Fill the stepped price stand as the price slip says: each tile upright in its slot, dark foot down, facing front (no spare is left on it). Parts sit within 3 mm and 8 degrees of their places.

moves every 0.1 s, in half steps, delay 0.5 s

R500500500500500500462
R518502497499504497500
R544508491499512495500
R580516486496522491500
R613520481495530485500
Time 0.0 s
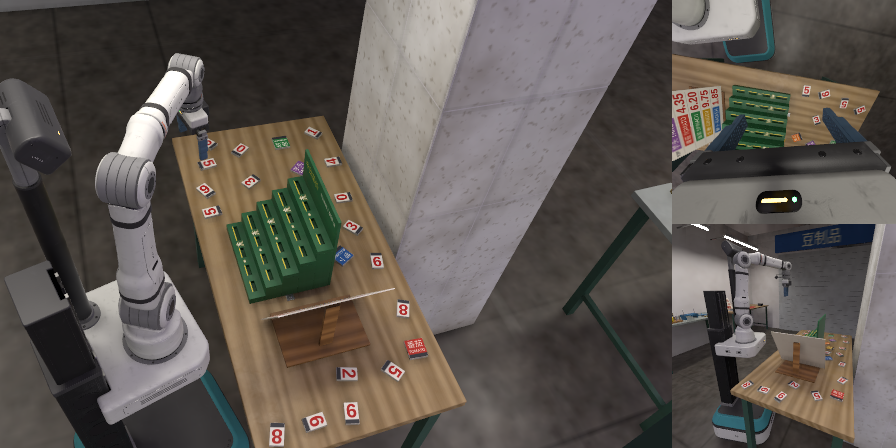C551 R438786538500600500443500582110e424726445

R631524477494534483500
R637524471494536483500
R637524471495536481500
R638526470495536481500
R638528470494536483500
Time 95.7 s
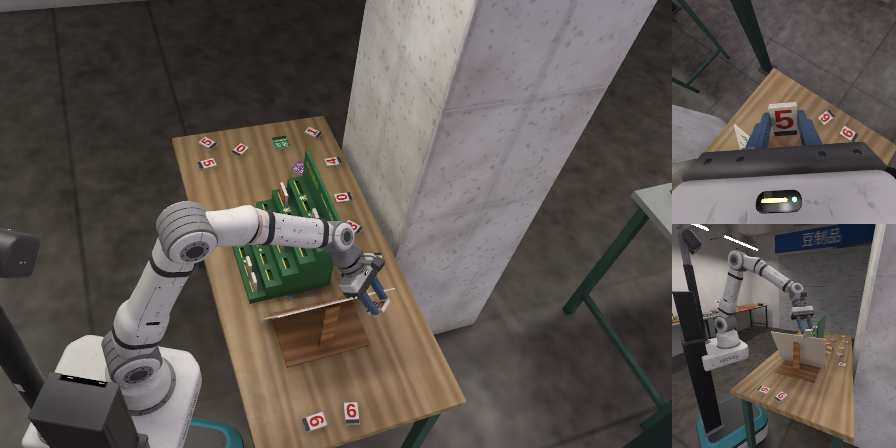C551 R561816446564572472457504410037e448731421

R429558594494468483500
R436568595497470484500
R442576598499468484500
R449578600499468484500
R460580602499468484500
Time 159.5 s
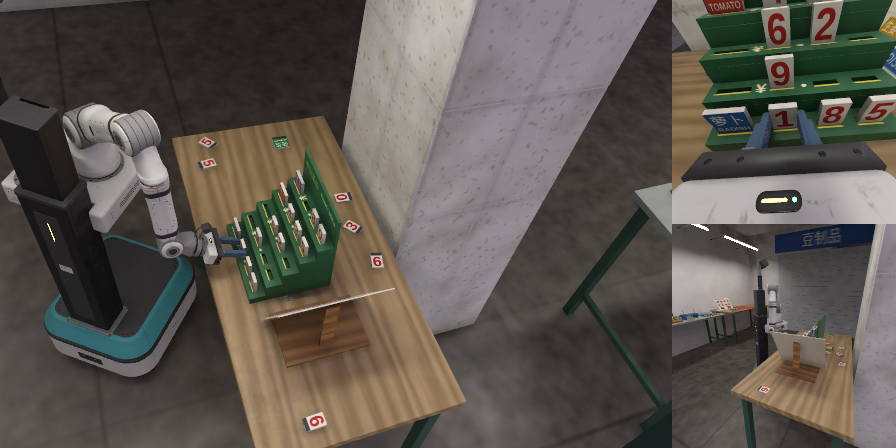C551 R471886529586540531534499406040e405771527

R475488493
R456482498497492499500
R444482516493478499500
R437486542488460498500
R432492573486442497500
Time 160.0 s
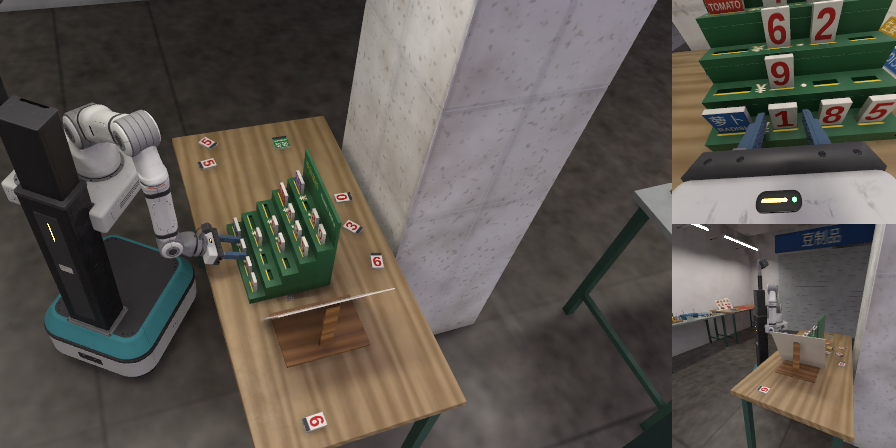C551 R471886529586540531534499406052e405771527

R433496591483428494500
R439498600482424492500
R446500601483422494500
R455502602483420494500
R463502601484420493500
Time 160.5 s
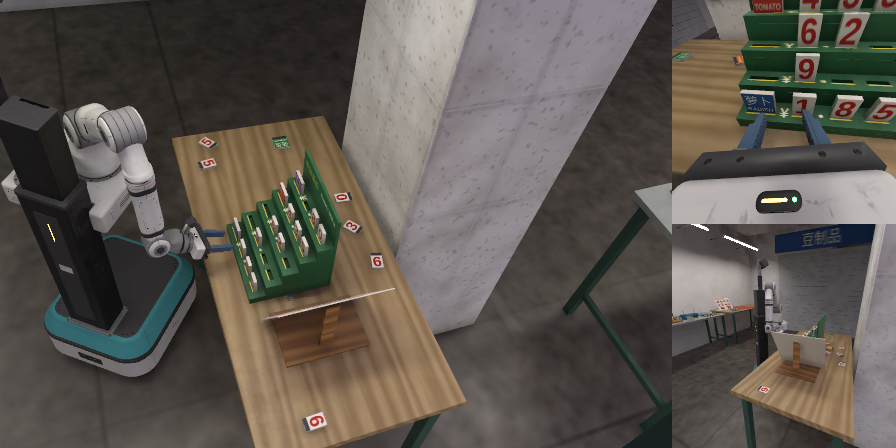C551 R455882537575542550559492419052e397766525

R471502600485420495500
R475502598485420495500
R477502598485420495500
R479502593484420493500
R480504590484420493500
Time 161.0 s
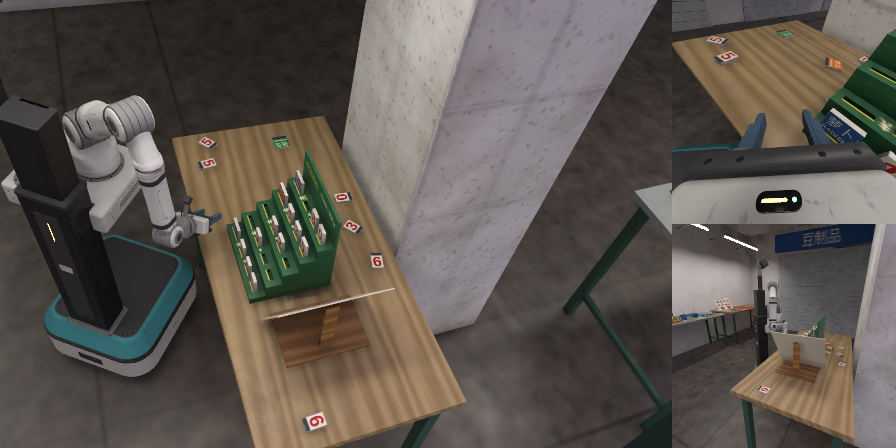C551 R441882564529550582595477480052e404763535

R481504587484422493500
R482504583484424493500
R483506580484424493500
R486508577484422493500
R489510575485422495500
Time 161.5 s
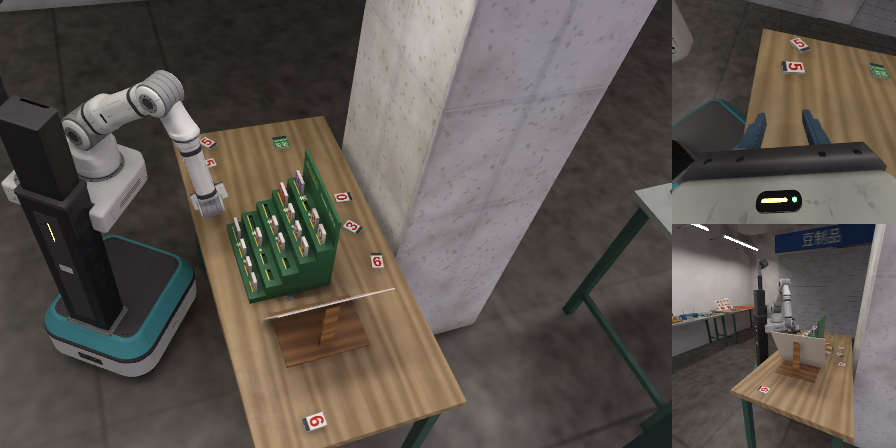C551 R435883589471562573581475553052e418760560

R493510574484422493500
R494514571483424494500
R495518567482426492500
R499518556484434493500
R502514542487450494500
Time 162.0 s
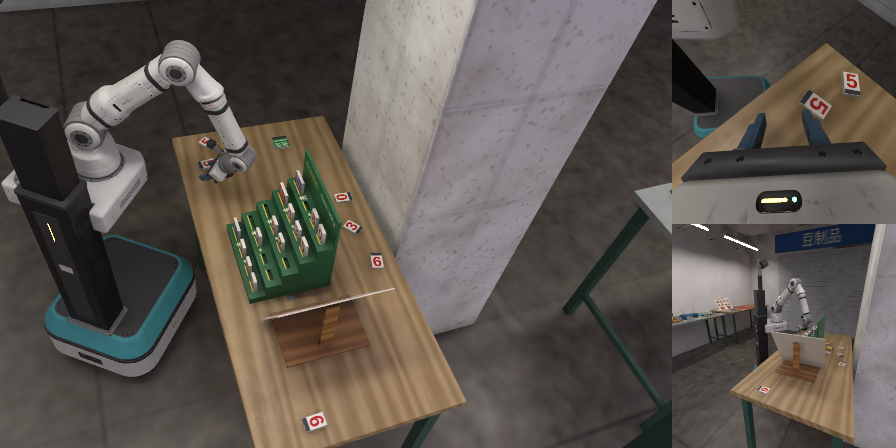C551 R431885611437573527521483596052e423760593

R502510525492470497500
R499504509497488499500
R500500500
hold
hold
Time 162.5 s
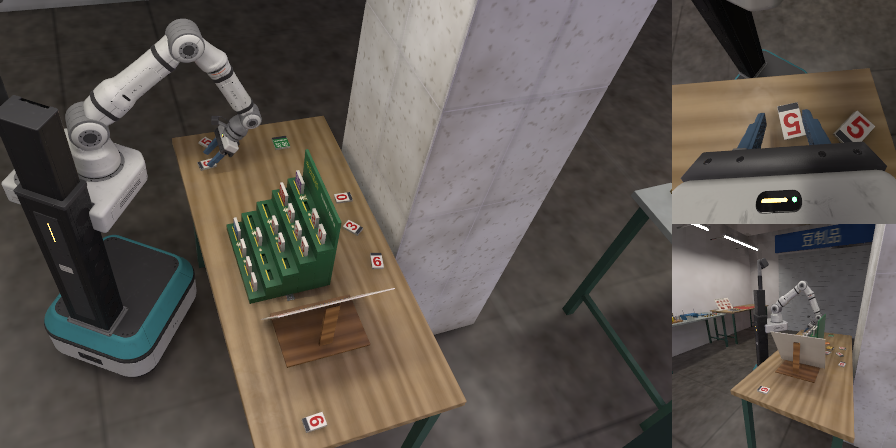C551 R430889627441576474459499591052e420764622

hold
hold
hold
R499500498
hold
hold
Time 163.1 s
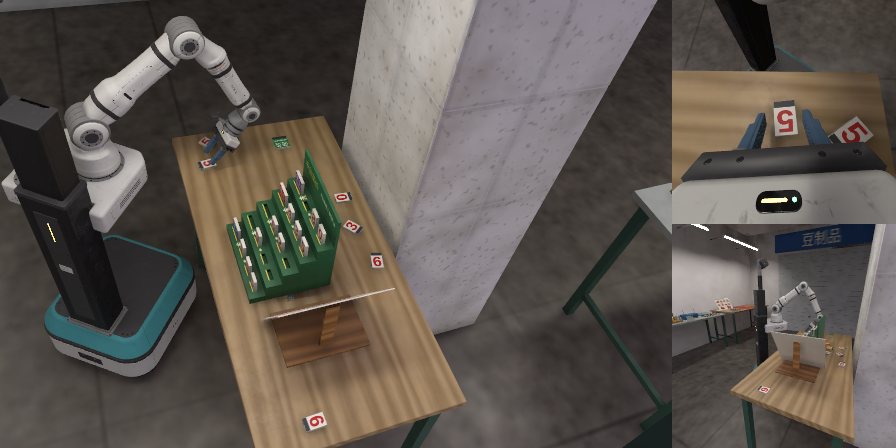C551 R430890629443576470454500589052e420765625

hold
R501518502500498500500
R503534503499496503500
R503534501
R500522500
R498510501
hold
R500500500
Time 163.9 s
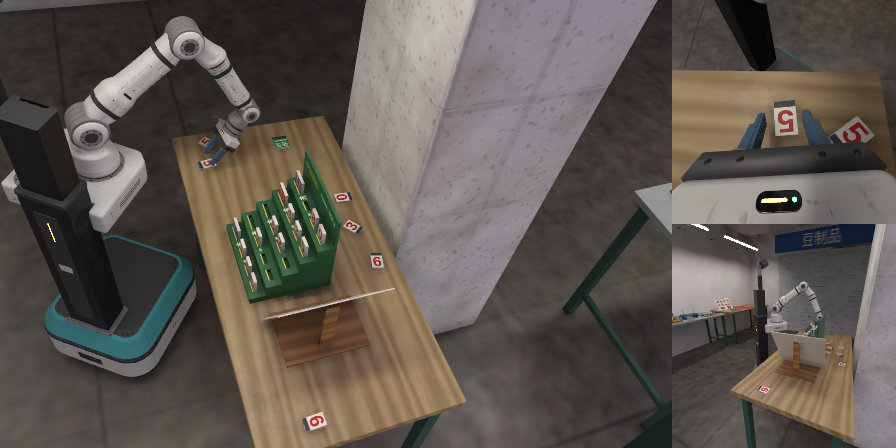C551 R430892629443576470453500588052e421768626

hold
R499500498500500500460
R500500500500500500460
R500500500500500500460
R500500500500500500460
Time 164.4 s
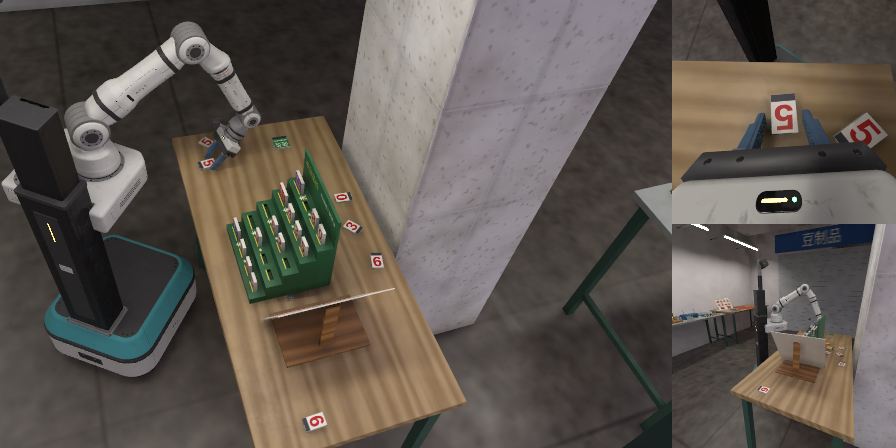C551 R430897629442576469452500588052e423770627

hold
hold
R500496500
R500478500
R503456497502500499500
R521438477509500490500
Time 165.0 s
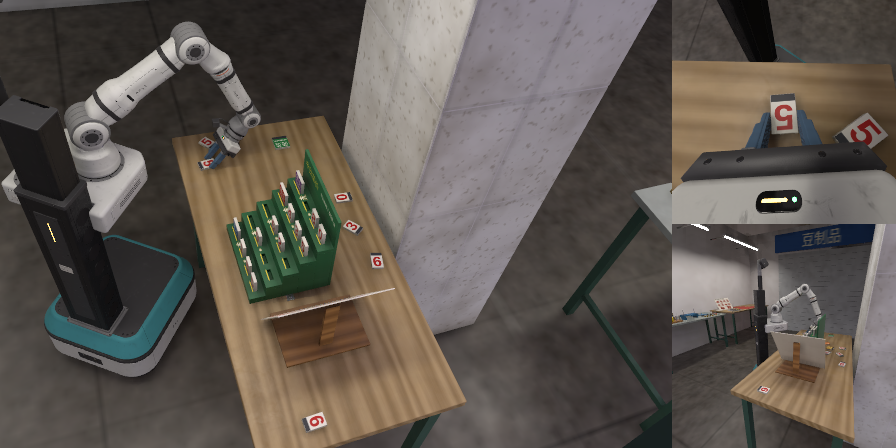C551 R430897629442576469452500588037e423770627

R542428453516502481500
R560426430522504474500
R572428417525504466500
R578428410526502462500
R578428410525502460500
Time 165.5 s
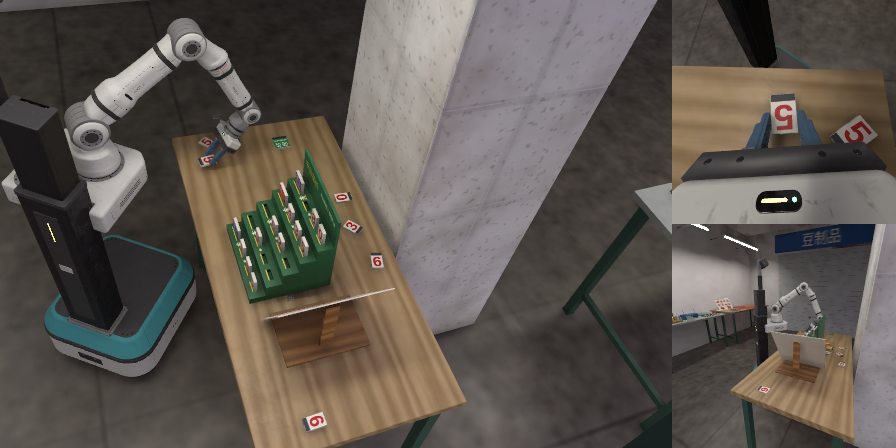C551 R432888627445578471452499588037e419763623

R580428410523504461500
R582428409522504459500
R582426409522504459500
R580424410520504458500
R580422410517506457500
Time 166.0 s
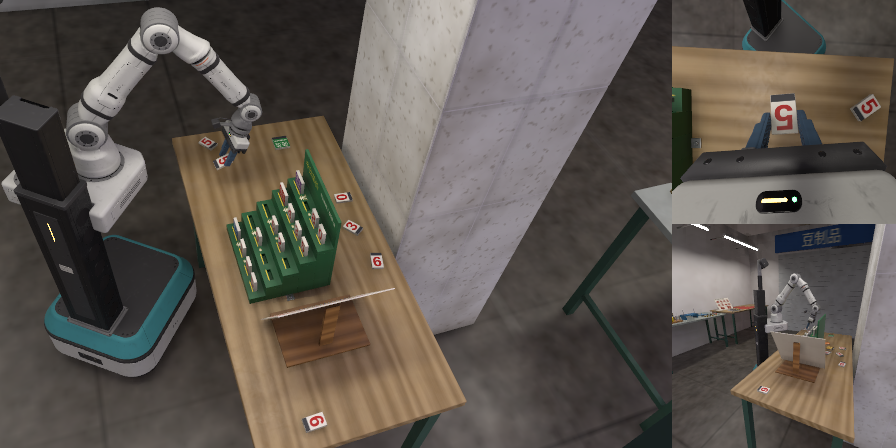C551 R451868605472596493454493588037e405744599

R579424408517506457500
R583426406514508455500
R587430405514508454500
R594442406513508452500
R600462410512510450500
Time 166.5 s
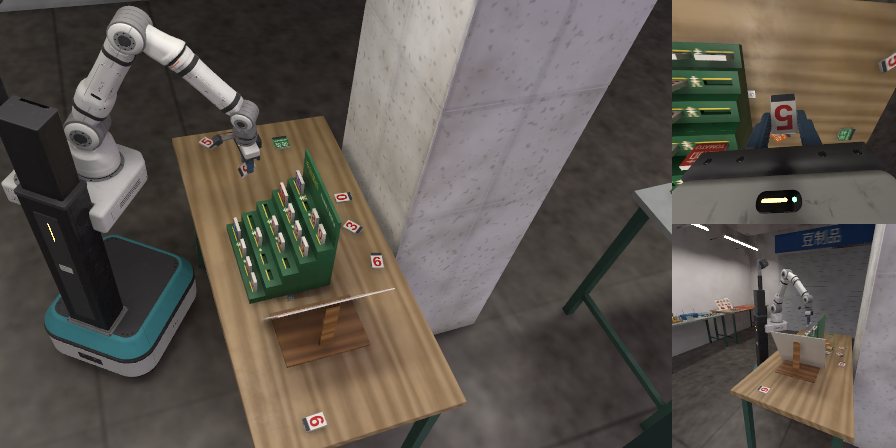C551 R474848580510598514455492589037e392736583

R607494423514512454500
R605520440513510458500
R585534466511508468500
R558536488507506480500
R529522501504504490500
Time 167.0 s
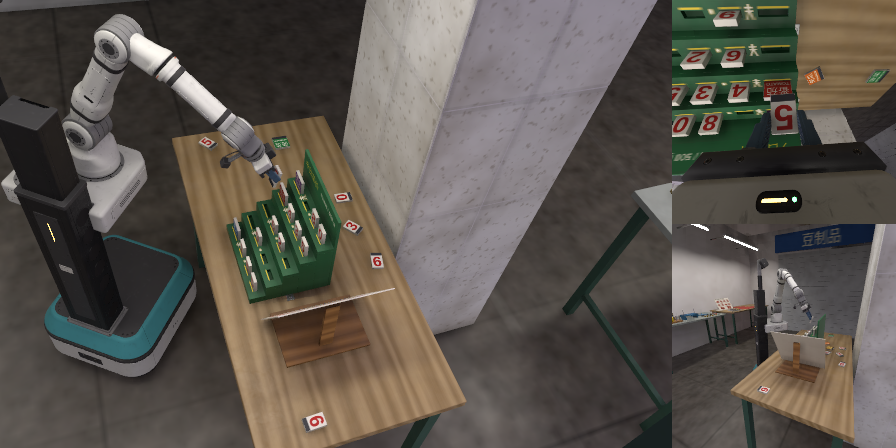C551 R498831555552582524459499591037e392737571

R510510504
hold
hold
hold
hold
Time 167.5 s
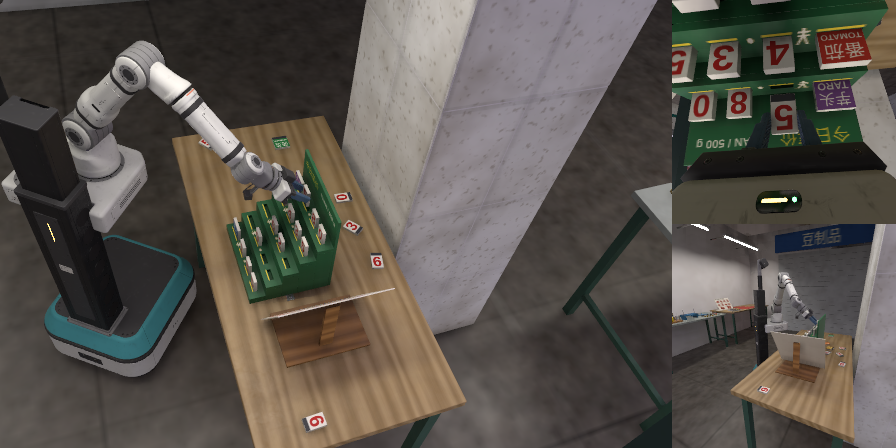C551 R517838546572564526465500594037e404747563

R500502504
hold
hold
hold
R500506500499498503500
R502512499497498503500
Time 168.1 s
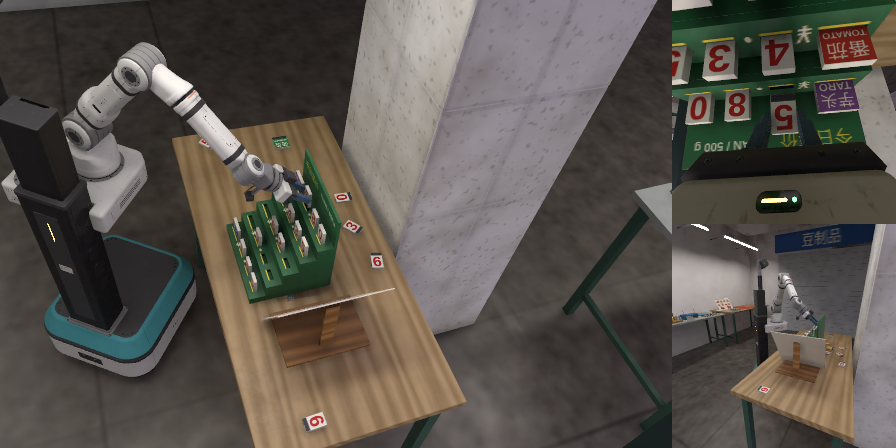C551 R517838546572564527465500594037e405747563

R502514499
R499514498
R499514498
R500514500
R501518502
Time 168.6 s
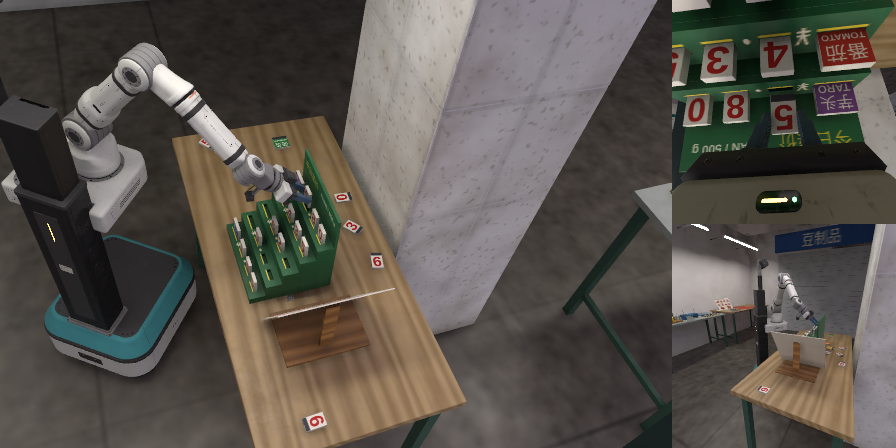C551 R517839547571565527465500594037e405747563

R500514500
R500508500
hold
hold
hold
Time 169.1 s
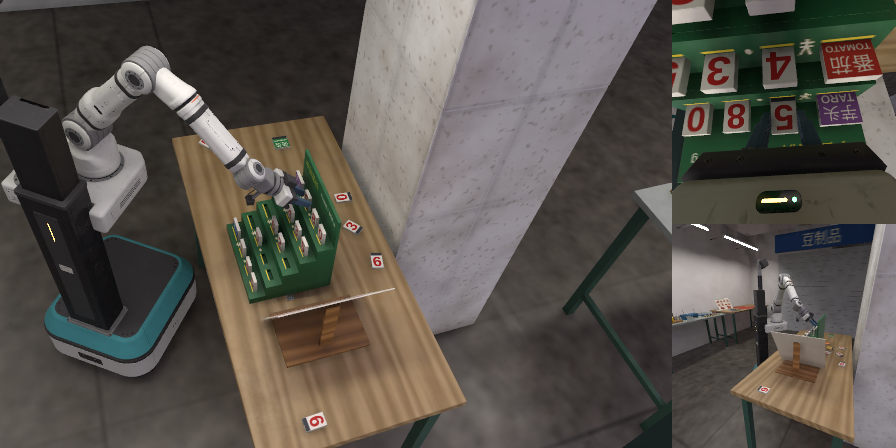C551 R518843546571565526465501594037e407749562

R500502500500500500515
hold
hold
hold
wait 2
R498496501
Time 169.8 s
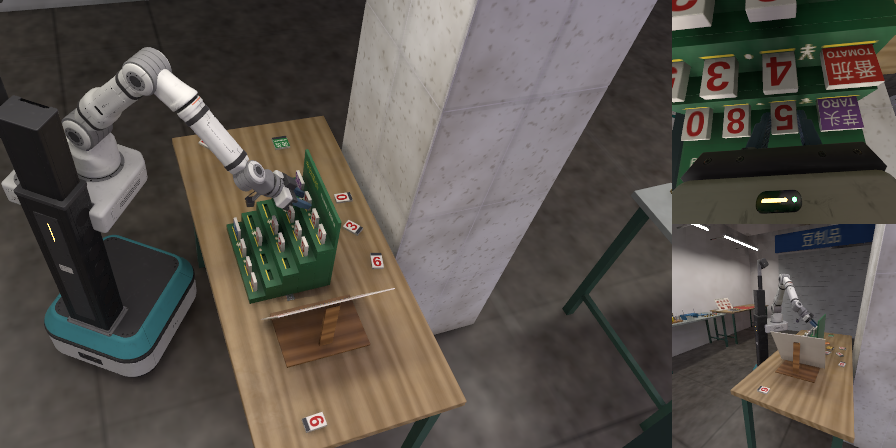C551 R517844546571565526465501594037e408750562

R483484496
R471466492
R470436506499500503500
R476410527500498504500
R492394551498498505500
R509392570497500508500
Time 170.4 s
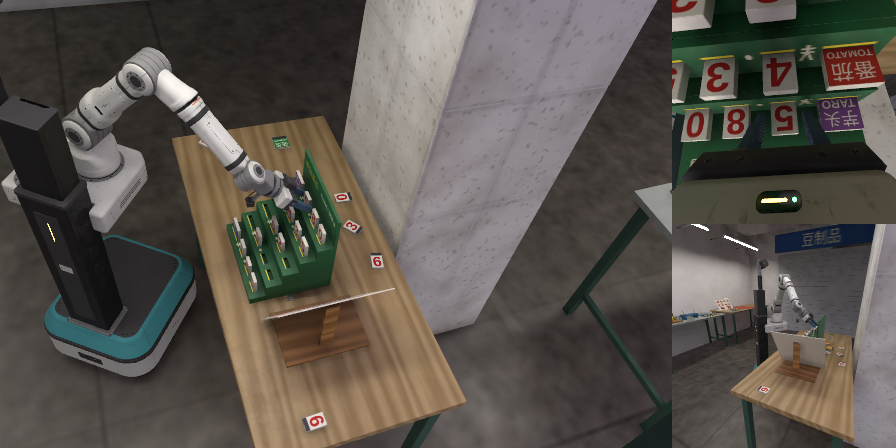C551 R517844546571565526465501593052e406749562

R531412589496500510500
R551440600494500513500
R567484607495500515500
R571524607494502517500
R569560602492502518500
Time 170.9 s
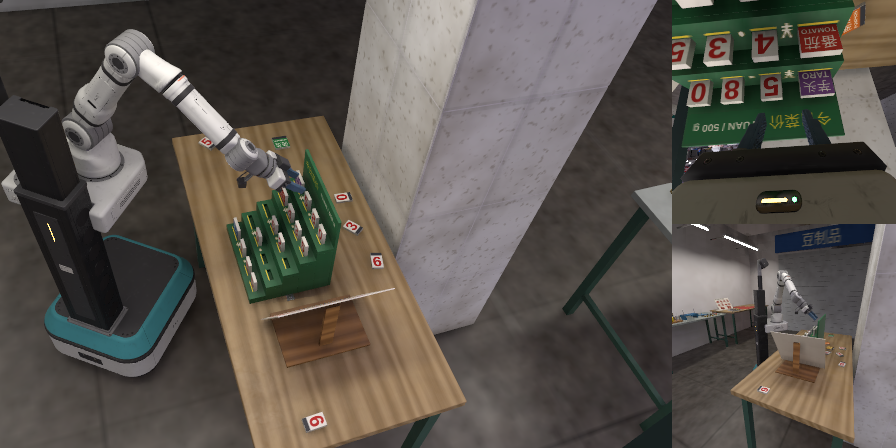C551 R512822553569568526464501593052e394738571

R564582595491502516500
R556602581491504516500
R550614570491504514500
R545624557491504514500
R540630546492504512500
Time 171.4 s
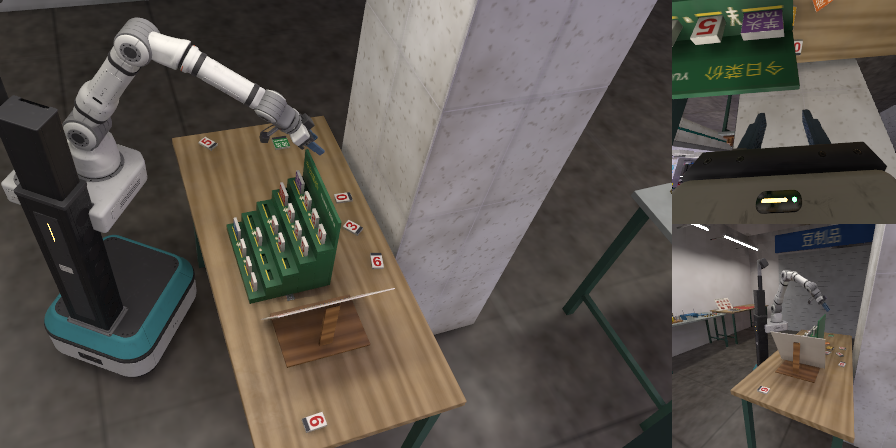C551 R527816581558578521465501594052e406744582

R539634532496504510500
R536636520497502510500
R530638505501502508500
R525634492504502505500
R517608483505502502500
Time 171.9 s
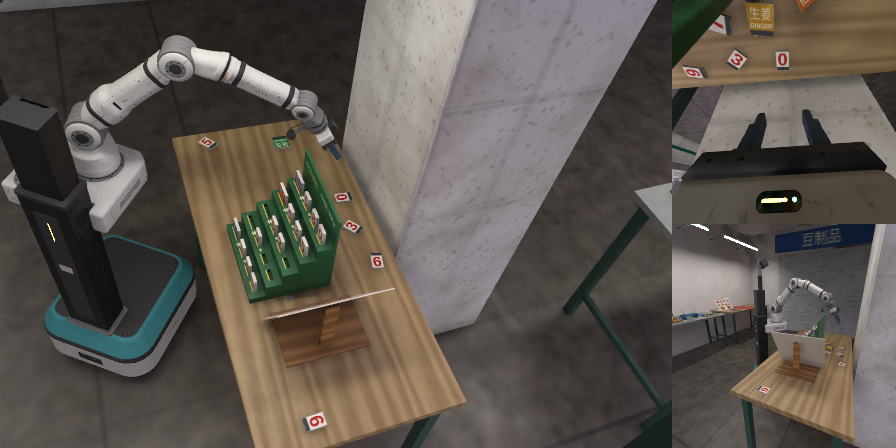C551 R541847600546588512467505594052e428765592

R510576481505502502500
R504538488
hold
hold
hold
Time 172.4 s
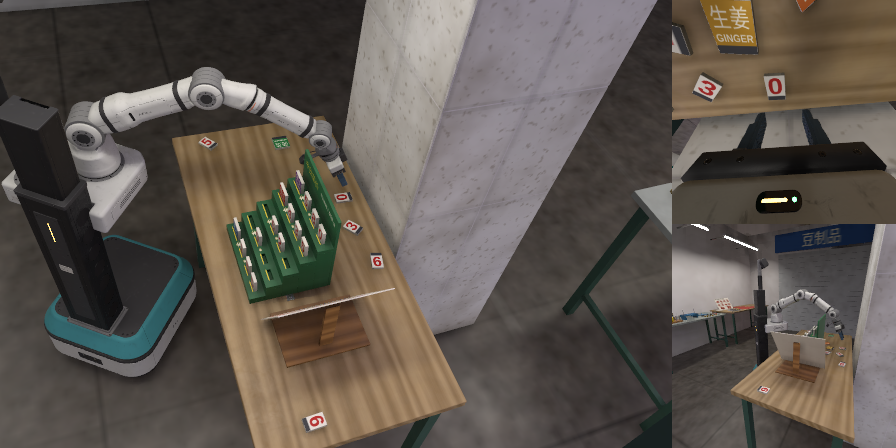C551 R549883603539591511469502595052e442791593

hold
hold
R499498498
hold
hold
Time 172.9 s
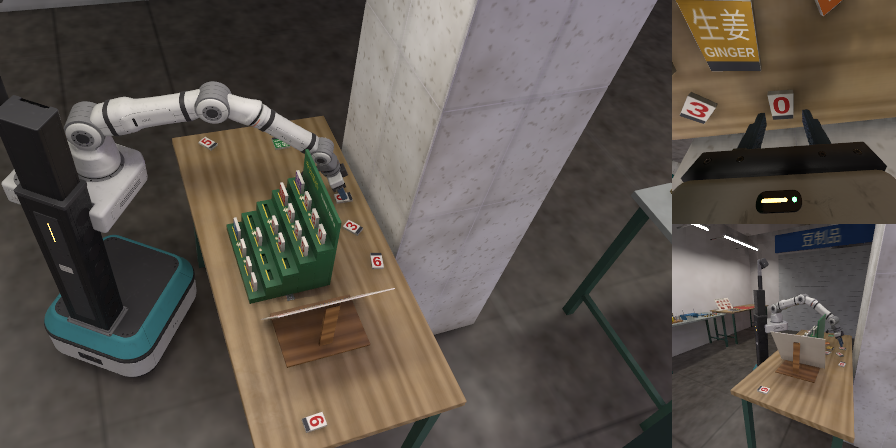C551 R550891601539591512470500595052e444795592

R499500498
hold
hold
R501518497500502500500
R500534496499504503500
R501534497499504503500
R500522500
R500510500
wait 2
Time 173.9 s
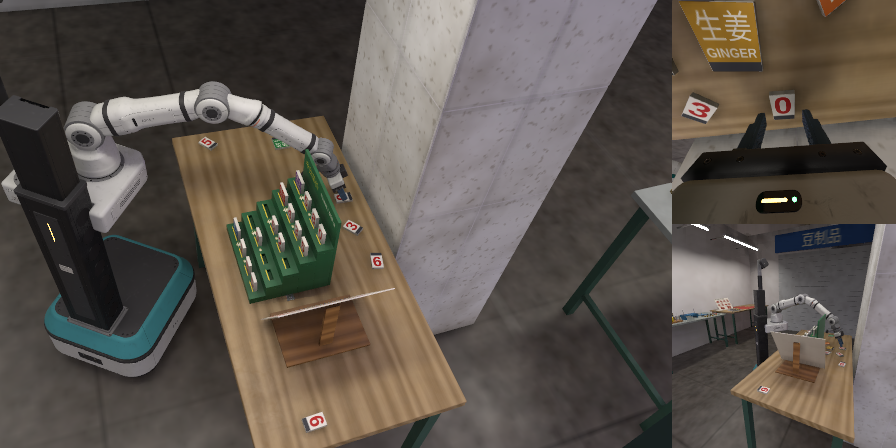C551 R550893600539592512471500596052e444797591

hold
R498500501500500500460
R500500500500500500460
R500500500500500500460
R500500500500500500460
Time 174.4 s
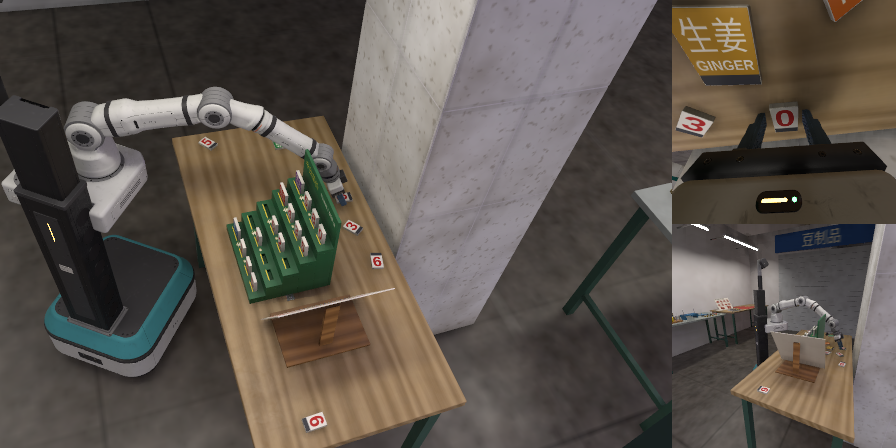C551 R550897600538592511472500596052e445799592

R500500500500500500460
hold
R500488500
R500466500
R499432503502506499500
R499398509503516503500
R497374510506526504500
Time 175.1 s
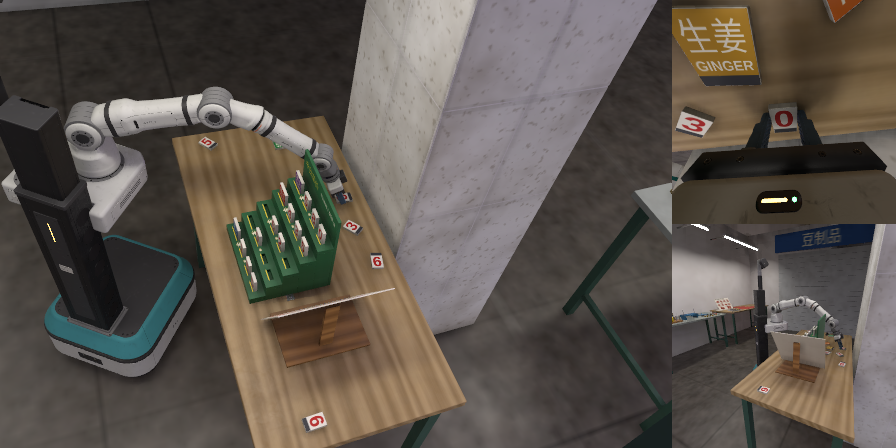C551 R550897600538592511472500596037e445799592

R493362505510536504500
R488360492515540505500
R483362479517542504500
R477366464521544504500
R472372451526544505500
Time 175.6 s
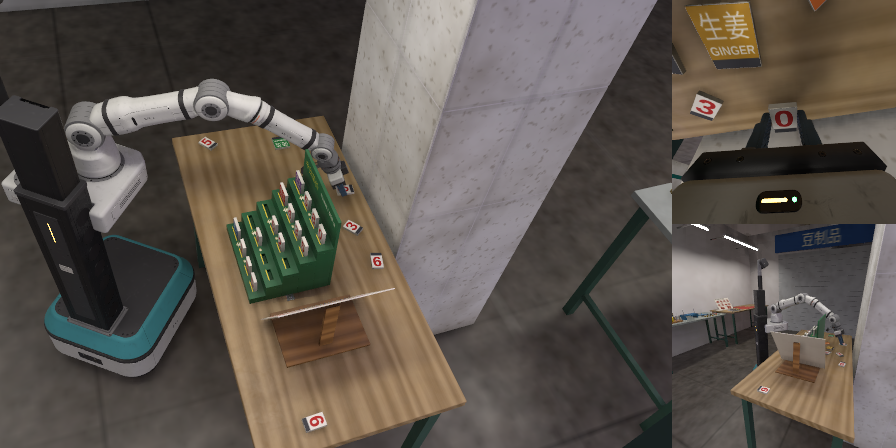C551 R550880601538592509480498598037e441787593

R466380436529544503500
R462390427534542504500
R457398420539540501500
R454408413543540500500
R451418405545542499500
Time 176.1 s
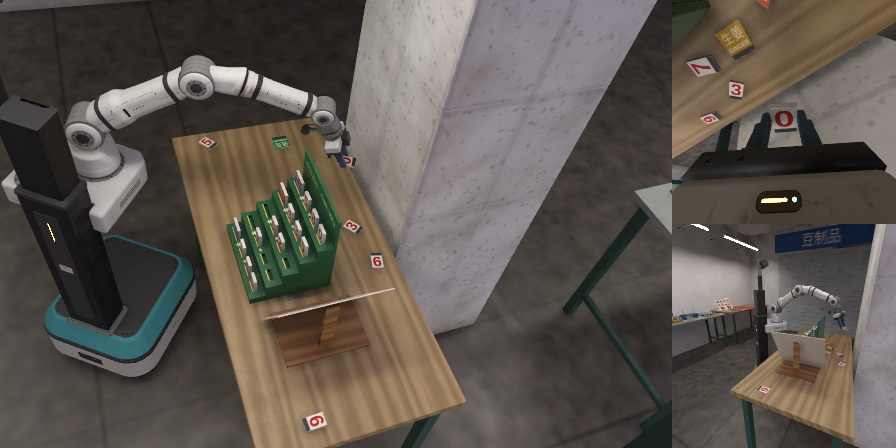C551 R546843596538592509519482597037e430768589

R447430401548544500500
R443450396548546502500
R442474392551548503500
R444498393552552505500
R445522395551554508500
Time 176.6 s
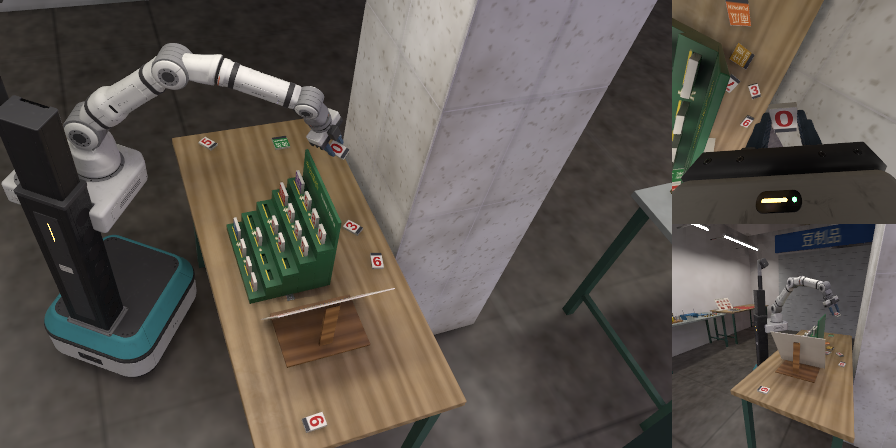C551 R534815574543586525554453570037e416753575

R447542401551554508500
R452560403551552510500
R457576409551550510500
R464588415551548510500
R469596422551548510500
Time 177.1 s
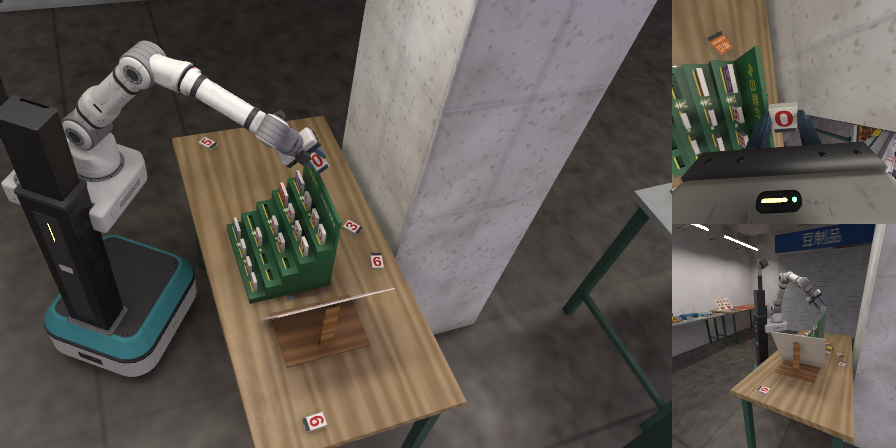C551 R521806548555573539574435518037e404747564

R476604430552548507500
R484610439554546506500
R493614451556546505500
R501602465549540504500
R505578481538532502500
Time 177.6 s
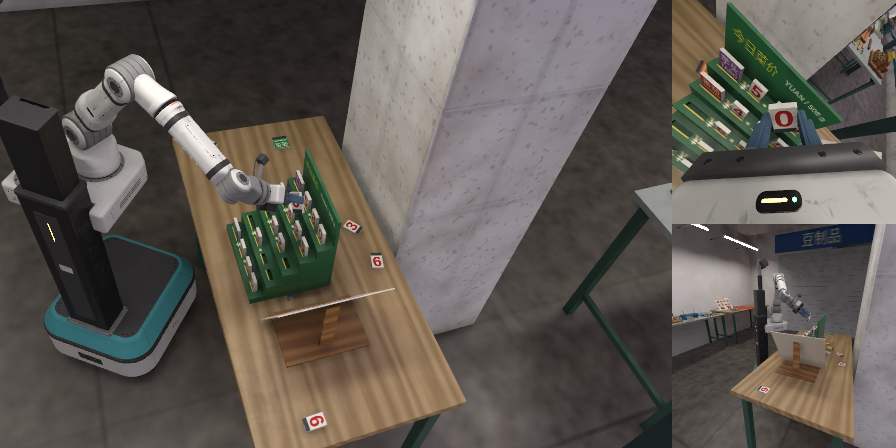C551 R508823523570559541571450451037e400749550

R505548491524520501500
R504522499
hold
hold
R498498501500500500500
